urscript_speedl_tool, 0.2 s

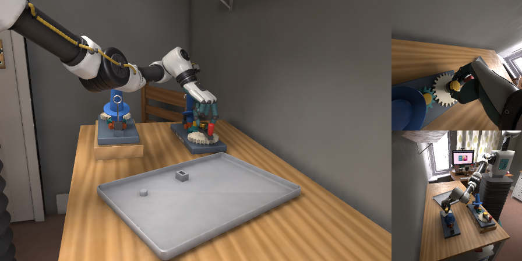R 39 271 971, -1 100 -4, 87 -1 -50, 21, tips 15 29 124, 24 65 125, 6 66 125, -10 42 56, -22 41 51. Base. Camera 354, 1 29 96, 100 -4 0

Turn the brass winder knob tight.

speedl(in_tool([0.000, 0.000, 0.000, 0.00, 0.00, 0.00]), a=5)
rq_move(236)
set_thumb([0.000, 0.000, 0.000])
set_index([0.000, 0.000, 0.000])
set_middle([0.000, 0.000, 0.000])
set_ring([0.000, 0.000, 0.000])
set_little([0.000, 0.000, 0.000])
set_base([0.000, 0.000, 0.00])
